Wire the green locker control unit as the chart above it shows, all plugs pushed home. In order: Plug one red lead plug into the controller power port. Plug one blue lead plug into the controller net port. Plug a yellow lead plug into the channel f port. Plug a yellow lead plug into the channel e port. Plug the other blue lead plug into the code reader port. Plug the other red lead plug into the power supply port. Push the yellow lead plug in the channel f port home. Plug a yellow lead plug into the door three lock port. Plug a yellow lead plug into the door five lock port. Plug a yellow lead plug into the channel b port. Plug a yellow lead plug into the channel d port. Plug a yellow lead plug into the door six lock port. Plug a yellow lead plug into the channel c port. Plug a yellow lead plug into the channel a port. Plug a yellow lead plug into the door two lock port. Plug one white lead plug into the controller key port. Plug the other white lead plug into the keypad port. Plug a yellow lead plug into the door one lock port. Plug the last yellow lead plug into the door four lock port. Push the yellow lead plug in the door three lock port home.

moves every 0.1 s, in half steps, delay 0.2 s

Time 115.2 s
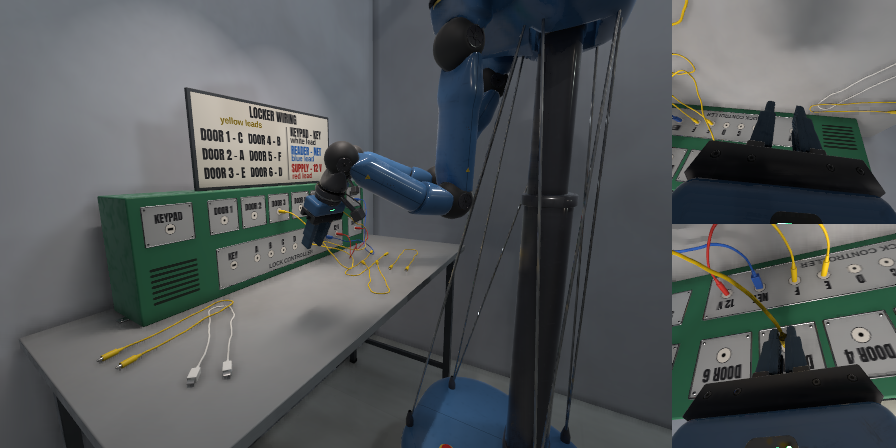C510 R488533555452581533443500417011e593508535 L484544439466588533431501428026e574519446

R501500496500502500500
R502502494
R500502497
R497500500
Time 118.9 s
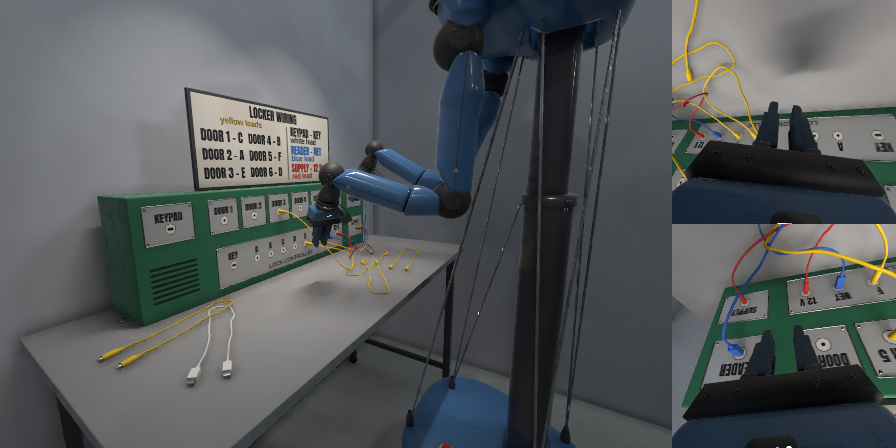C510 R520531588464588530443505418029e608514545 L486556489480591536414502449018e573519446

R613520568495496493500 L567526602500520500500
R616518562495496493500 L575526599500520500500
R620518555496496496500 L581528593499520501500
R622518549496494499500 L583532584499520501500
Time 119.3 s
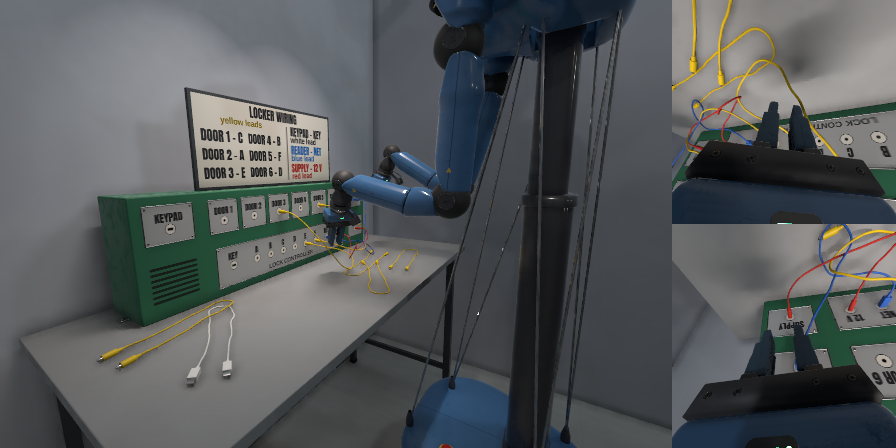C510 R544536605468591525446505416029e620517546 L499562513486592537407501462018e573519447

R624518543494494500500 L579534570500518500500
R627518538496494502500 L569534555501514501500
R626518529499494504500 L546534535503510500500
R626516521500494506500 L525534517501506499500
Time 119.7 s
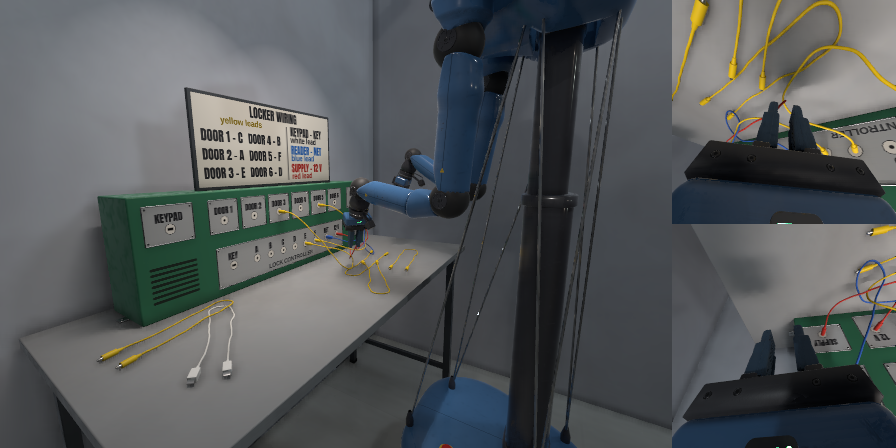C510 R575540618468593519450501413029e632518543 L519570533491592537403499477018e573519448

R617512513503496508500 L510520506
R604512506506498508500 L504508501
R582508504505498507500
R558504501504498504500
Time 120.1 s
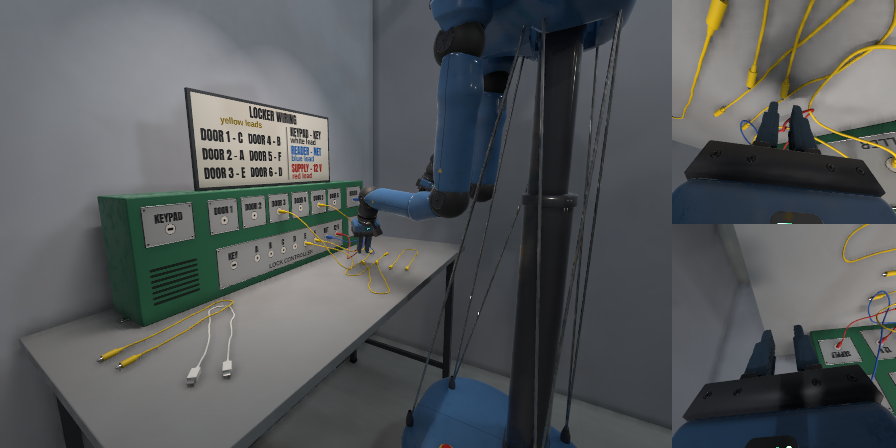C510 R599543622462591518454499411029e635519538 L524576537492592538402500481019e573519448

R533504499
R508502499500500500500
R499500501500500500500
hold
